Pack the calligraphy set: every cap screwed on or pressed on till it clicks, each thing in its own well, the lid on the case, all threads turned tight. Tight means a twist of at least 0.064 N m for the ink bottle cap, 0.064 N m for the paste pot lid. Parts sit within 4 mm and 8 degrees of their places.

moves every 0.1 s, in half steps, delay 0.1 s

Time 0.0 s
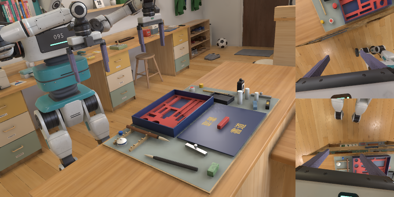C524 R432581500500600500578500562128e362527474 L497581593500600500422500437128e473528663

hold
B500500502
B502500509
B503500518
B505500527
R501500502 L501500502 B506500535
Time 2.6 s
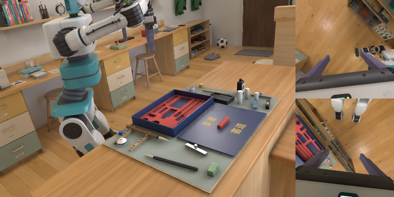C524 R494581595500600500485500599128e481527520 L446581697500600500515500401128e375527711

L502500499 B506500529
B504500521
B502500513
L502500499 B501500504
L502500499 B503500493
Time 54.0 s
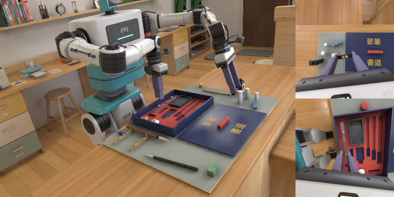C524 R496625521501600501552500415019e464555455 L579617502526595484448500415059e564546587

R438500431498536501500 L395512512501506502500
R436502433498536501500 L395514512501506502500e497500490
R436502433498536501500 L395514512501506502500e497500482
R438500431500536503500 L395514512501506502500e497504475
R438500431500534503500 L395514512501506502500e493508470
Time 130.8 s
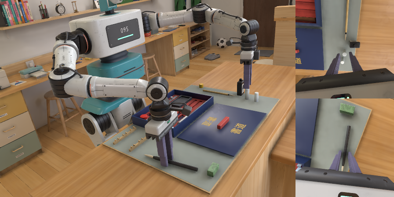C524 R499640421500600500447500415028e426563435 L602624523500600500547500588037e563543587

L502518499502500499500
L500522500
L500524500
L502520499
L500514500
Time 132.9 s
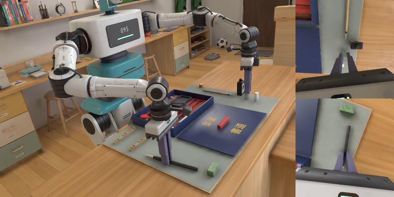C524 R499640421500600500447500415011e426563435 L602631523501600500547499588018e563547585

R508486514505506496500 L500468500
R515480524511512495500 L498450501e500472507
R522478534517518493500 L500432500e498460507
R531478542520522490500 L501420502
R534480550523524491500 L496414498
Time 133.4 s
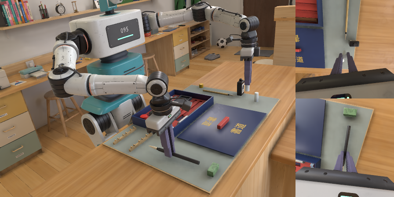C524 R503635427505599509439511422011e426562435 L602618523501600500547500588018e563541586

R535478551526524491500 L489416495
R536478550527524493500 L477422489
R536480550527524493500 L460430482e492460499
R535480551528524494500 L441436474
R534478550528524494500 L428442469
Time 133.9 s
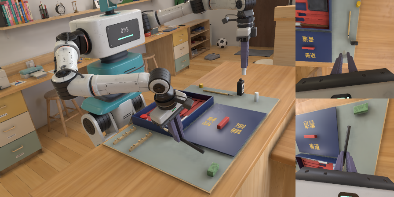C524 R513629441517594530424532443011e428565436 L595597520501600500547499588018e562531587

R534478550528524497500 L419448463
R534478550528522497500 L416448462
R535478549530522498500 L416448462e484464477
R535478549532522499500 L416448462e480462473
R534480550530520500500 L421452463e480468473
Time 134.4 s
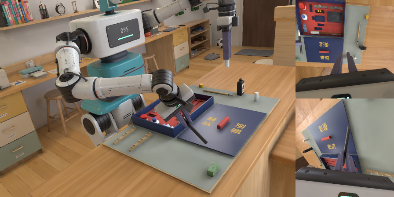C524 R523623454528582550416546472011e430568438 L573582510501600500547499588018e558522584

R535482549530520500500 L430458469e481476474
R533482548531518502500 L445466476e485482479
R533482548531518502500 L463478483e488488484
R534484547532518504500 L481488491e493492490
R535484549532516504500 L493496498
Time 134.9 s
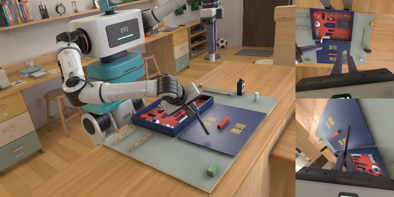C524 R532618468538565566412548502011e433573440 L558572503501600500547499588018e554515577

R534482550532514504500
R534482547534514505500
R533484545534514505500
R531484546534512505500
R533484545535510507500
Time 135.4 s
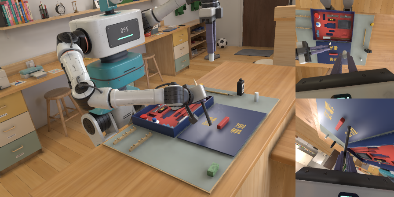C524 R542613481545544578412539528011e438580445 L557572503501600500547500588018e553515577

R533484545535508507500
R533486545533508508500
R533488545534508510500
R531492546536506509500
R530494545536506509500
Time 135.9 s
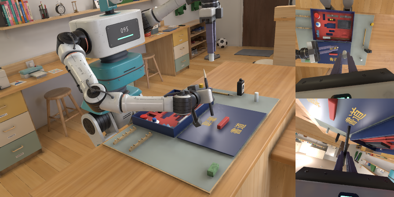C524 R551609494548520585413519545011e445586452 L557572503501600500547499588018e553515577

R529496540531504509500
R525500534527502507500
R519502526521502505500
R512504516512502503500
R506504508507500502500
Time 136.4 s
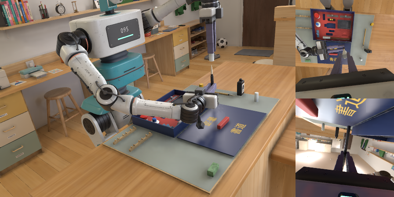C524 R557609503550501587413501550011e452592462 L557572503501600500547499588018e553515577

R502502503
hold
hold
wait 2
R500502500 L502500499
R500504500 L504502499
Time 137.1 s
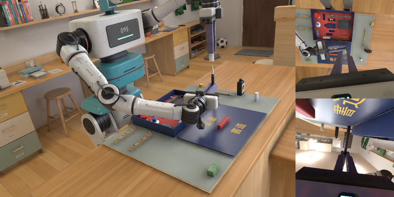C524 R558609504550500587413500550011e453592464 L557572503501600500547500588018e553515577

R500506500 L504510499
R500508500 L502518499
R500506500 L500528500
R500504500 L500536500
L500538500
